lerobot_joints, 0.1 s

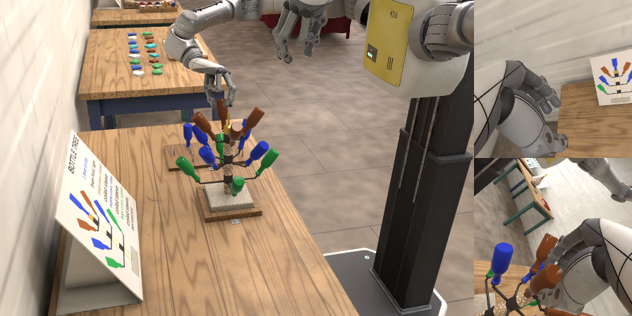R joints 70 50 -65 86 145 -76 -106, 577 -80 1062, -6 50 -86, -73 56 38, 29, tips 15 27 134, 26 73 136, 7 72 135, -11 47 60. L joints 105 102 -77 110 -90 79 -119, 529 383 1345, 7 -16 -99, -91 -42 0, 39, tips 14 -23 134, 26 -78 136, 7 -78 136, -11 -43 71. Torso joints 816. Base. Camera 825 1168 1577, -20 -85 -48, -97 22 1
{"right_j1.pos": 69.8, "right_j2.pos": 49.9, "right_j3.pos": -65.1, "right_j4.pos": 86.1, "right_j5.pos": 145.1, "right_j6.pos": -75.8, "right_j7.pos": -106.0, "right_grip.pos": 28, "right_thumb_x.pos": 14.6, "right_thumb_y.pos": 26.8, "right_thumb_z.pos": 134.3, "right_index_x.pos": 25.8, "right_index_y.pos": 72.6, "right_index_z.pos": 135.8, "right_middle_x.pos": 6.6, "right_middle_y.pos": 71.6, "right_middle_z.pos": 135.5, "right_ring_x.pos": -10.7, "right_ring_y.pos": 47.1, "right_ring_z.pos": 60.0, "left_j1.pos": 105.1, "left_j2.pos": 101.8, "left_j3.pos": -77.1, "left_j4.pos": 109.8, "left_j5.pos": -89.5, "left_j6.pos": 79.2, "left_j7.pos": -119.4, "left_grip.pos": 38, "left_thumb_x.pos": 14.0, "left_thumb_y.pos": -22.9, "left_thumb_z.pos": 134.3, "left_index_x.pos": 26.0, "left_index_y.pos": -78.4, "left_index_z.pos": 135.9, "left_middle_x.pos": 6.9, "left_middle_y.pos": -78.1, "left_middle_z.pos": 135.5, "left_ring_x.pos": -11.0, "left_ring_y.pos": -43.5, "left_ring_z.pos": 71.0, "t1.pos": 816.0, "forward.pos": 0.0, "left.pos": 0.0, "turn_left.pos": 0.0}

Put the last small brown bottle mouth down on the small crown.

{"right_j1.pos": 70.9, "right_j2.pos": 52.3, "right_j3.pos": -64.3, "right_j4.pos": 86.6, "right_j5.pos": 145.6, "right_j6.pos": -77.7, "right_j7.pos": -104.3, "right_grip.pos": 35, "right_thumb_x.pos": 13.6, "right_thumb_y.pos": 21.8, "right_thumb_z.pos": 134.3, "right_index_x.pos": 25.8, "right_index_y.pos": 77.6, "right_index_z.pos": 135.8, "right_middle_x.pos": 6.6, "right_middle_y.pos": 76.6, "right_middle_z.pos": 135.5, "right_ring_x.pos": -10.7, "right_ring_y.pos": 46.5, "right_ring_z.pos": 60.3, "left_j1.pos": 105.1, "left_j2.pos": 101.9, "left_j3.pos": -77.1, "left_j4.pos": 109.9, "left_j5.pos": -89.5, "left_j6.pos": 79.2, "left_j7.pos": -119.3, "left_grip.pos": 38, "left_thumb_x.pos": 13.5, "left_thumb_y.pos": -23.1, "left_thumb_z.pos": 134.3, "left_index_x.pos": 26.1, "left_index_y.pos": -78.4, "left_index_z.pos": 135.9, "left_middle_x.pos": 6.9, "left_middle_y.pos": -78.1, "left_middle_z.pos": 135.5, "left_ring_x.pos": -11.1, "left_ring_y.pos": -44.3, "left_ring_z.pos": 70.6, "t1.pos": 816.2, "forward.pos": 0.0, "left.pos": 0.0, "turn_left.pos": 0.0}
